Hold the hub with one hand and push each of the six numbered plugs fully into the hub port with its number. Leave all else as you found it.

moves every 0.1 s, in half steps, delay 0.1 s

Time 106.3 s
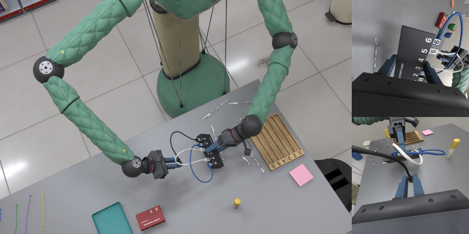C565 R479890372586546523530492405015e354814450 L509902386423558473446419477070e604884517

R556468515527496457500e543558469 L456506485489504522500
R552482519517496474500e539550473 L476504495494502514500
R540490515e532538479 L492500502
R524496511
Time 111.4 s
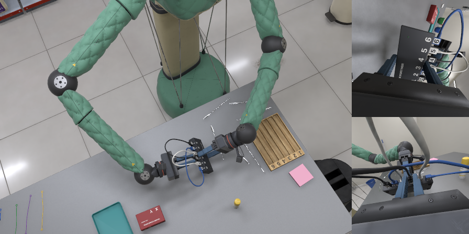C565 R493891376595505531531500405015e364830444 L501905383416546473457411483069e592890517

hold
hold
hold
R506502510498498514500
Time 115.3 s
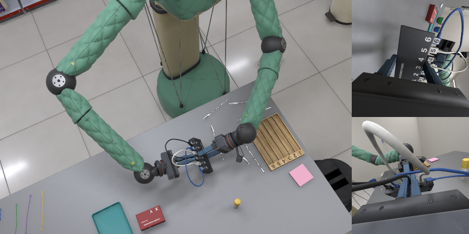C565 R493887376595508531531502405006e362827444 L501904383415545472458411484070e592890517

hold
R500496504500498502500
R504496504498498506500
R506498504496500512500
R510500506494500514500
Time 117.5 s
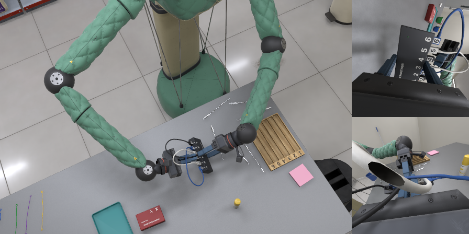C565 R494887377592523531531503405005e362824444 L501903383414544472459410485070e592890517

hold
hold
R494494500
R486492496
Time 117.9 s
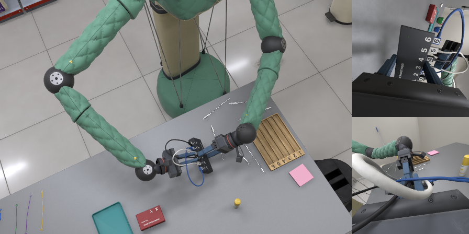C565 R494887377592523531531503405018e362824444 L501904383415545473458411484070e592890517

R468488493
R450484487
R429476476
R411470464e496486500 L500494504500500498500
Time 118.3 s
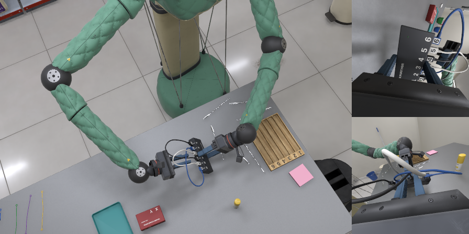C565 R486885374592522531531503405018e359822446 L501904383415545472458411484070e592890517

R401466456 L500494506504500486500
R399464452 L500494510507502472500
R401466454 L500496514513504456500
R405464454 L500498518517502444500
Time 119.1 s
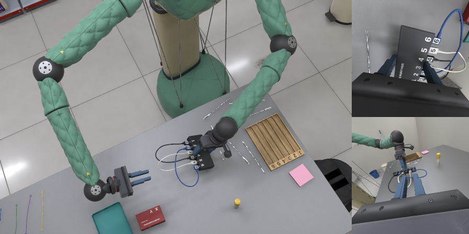C565 R445872353592522531531503405018e354814450 L500906388460591487414458472070e597866501

R453478477 L501514530519502440500e425432442
R472484487 L501526532513502456500
R490488496 L503532526507502474500
R500492502 L502528518
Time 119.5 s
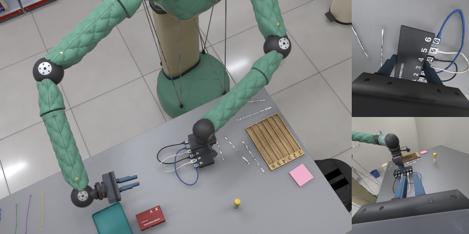C565 R436869348592522531531503405018e355814449 L500911393498600499404497471070e587852490

L502516510
L500506506
L498500504
R498496502
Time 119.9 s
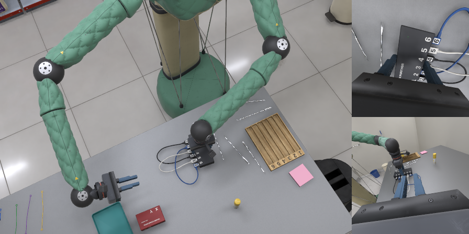C565 R437869348592523531531503405018e355814449 L501915395500600500404500471070e586853490

hold
hold
hold
hold
hold
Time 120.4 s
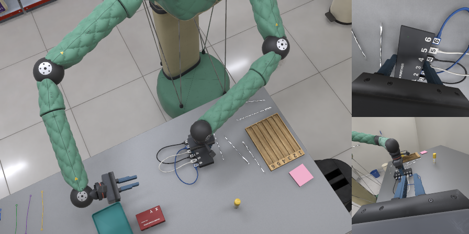C565 R436869348592522531531503405018e355814449 L500915395500600500404500471070e586853490

L502494502
hold
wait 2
R500496504500500500527 L500494504500500500518
hold
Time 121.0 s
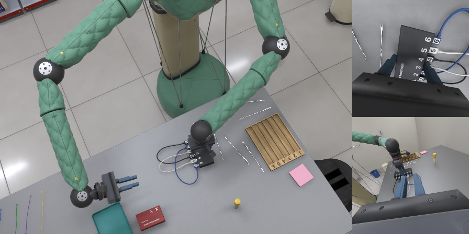C565 R436869348592522531531503405018e355814449 L501915394500600500404500471070e586853490

hold
hold
hold
L500498502
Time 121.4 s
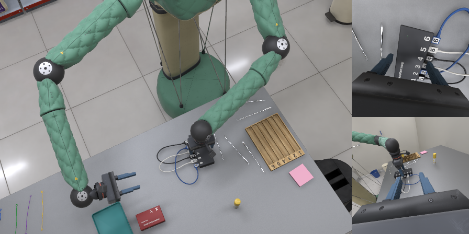C565 R436869348592522531532503405045e355814449 L501915395500600500404500471088e586853490

L500486502
L502466500
L504442494
L506420486
L508416482
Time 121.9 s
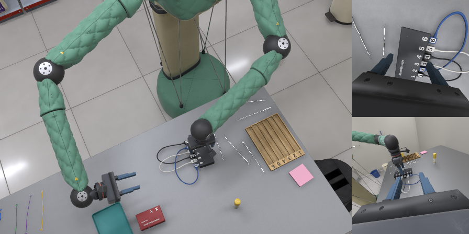C565 R436869348592522531532503405045e355814449 L501909393500600500404500471088e586850489

L508426482
L506448486
L502468492
L502486498
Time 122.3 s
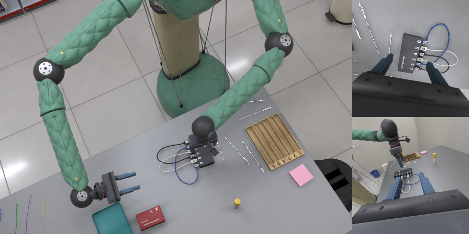C565 R436869348592522531532503405045e355814449 L502894389500600500404500471088e586842486

hold
hold
L500496504
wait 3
L500498504
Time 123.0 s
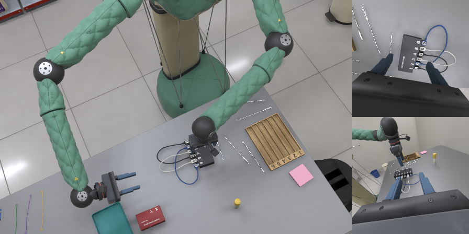C565 R436869348592522531532503405045e355814449 L502893388500600500404500471088e586841485

hold
hold
hold
hold
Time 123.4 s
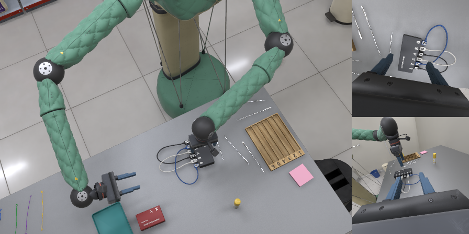C565 R436869348592522531532503405045e355814449 L502893388500600500404500471088e586841486

hold
hold
hold
hold
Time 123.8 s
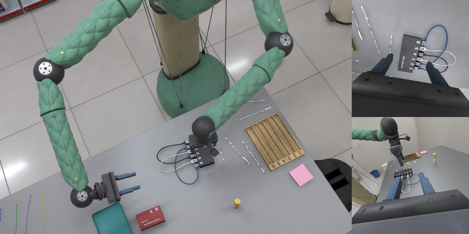C565 R436869348592522531532503405045e355814449 L502893388500600500404500471088e586841485

done
